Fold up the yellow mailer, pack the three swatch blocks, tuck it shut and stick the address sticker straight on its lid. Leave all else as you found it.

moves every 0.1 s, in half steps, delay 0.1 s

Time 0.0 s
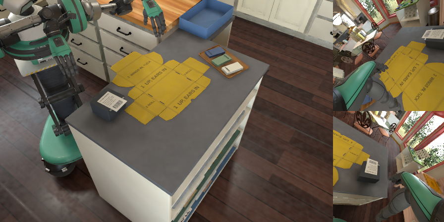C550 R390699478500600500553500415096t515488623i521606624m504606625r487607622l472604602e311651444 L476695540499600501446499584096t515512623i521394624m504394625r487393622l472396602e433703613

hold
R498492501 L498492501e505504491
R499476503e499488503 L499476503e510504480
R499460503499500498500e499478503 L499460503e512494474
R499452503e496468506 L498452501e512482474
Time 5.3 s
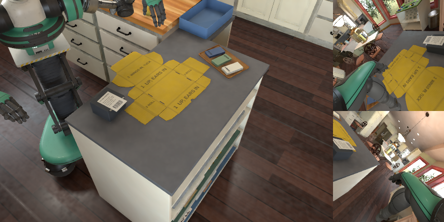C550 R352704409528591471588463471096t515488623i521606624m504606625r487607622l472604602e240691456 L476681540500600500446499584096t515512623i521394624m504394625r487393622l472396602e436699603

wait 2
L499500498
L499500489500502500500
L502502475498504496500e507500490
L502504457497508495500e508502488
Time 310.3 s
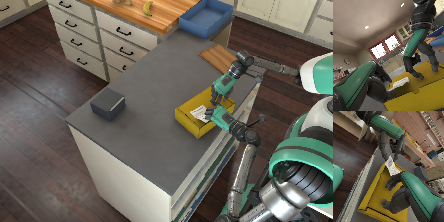C550 R556733455497600506420502440032t515523624i523569625m506570625r490540566l479539560e652714476 L543723428460572557554569451013t514479624i517447626m507456574r490459566l478461560e545727311

Lt502481495i503513492
Ri500503501 Li502508494m500500497r500500497l501500497
Lt501487497i502512495m500500497r500500497l501499497
Lt501489497m500500497
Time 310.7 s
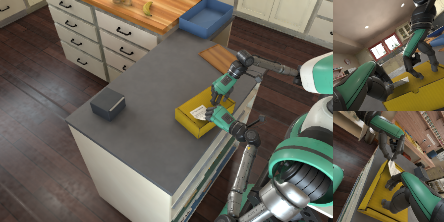C550 R556733455497600506420501440032t515523624i523569625m506570625r490540566l479539560e652714476 L542723428460572556554569451000t516466622i518455622m507456571r490459563l479461557e545727311

Ri500504501 Lt501489497i503514494m500500497r500500497l500500498
Rt500499501i501504502 Lt501486496i503515492m500500497l500500498
L497500503t501485496m500500497r500499497l500500498
Lm500500497l500499498
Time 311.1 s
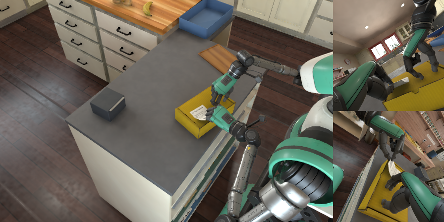C550 R556733455497600506420501440032t515523624i523569625m506570625r490540566l479539560e652714476 L542723428460572556554569452000t515467623i518456623m507456567r490459559l479461554e545727311

Ri501505501 Lm500500497
Lm500499498r499499498l500499499
hold
R500514504t500500499i500506501 L496492505
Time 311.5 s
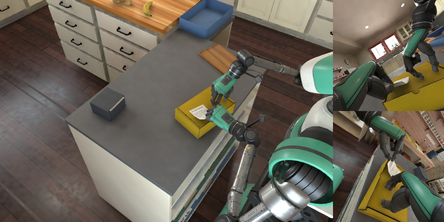C550 R556732455497600506420501440032t515523625i524569625m506570625r490540566l479539560e652714476 L542723428460572556554569451000t515466623i518456623m507456563r490458557l479459552e545727311

R498514506 L490476513
R493514512501496498500 L484464524501498498500e484500539
R487514521i500506501 L478460534501496498500e483500552
R482514527503496497500 L473462541498494499500e487500558
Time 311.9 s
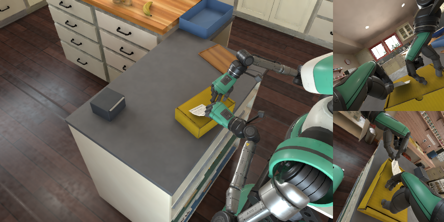C550 R556732456497600506421501439033t515523624i524571625m506570625r490540566l479539560e652714476 L541719431460572556555569452000t515466623i518456623m507455563r490458556l478459551e544727315

R480514533503494497500 L472462543500494500500e491498559
R479514535503494497500 L475466541501494503500
R477514536503494497500 L476468538505492504500
R475514540503492497500i500501500 L476474538507492505500
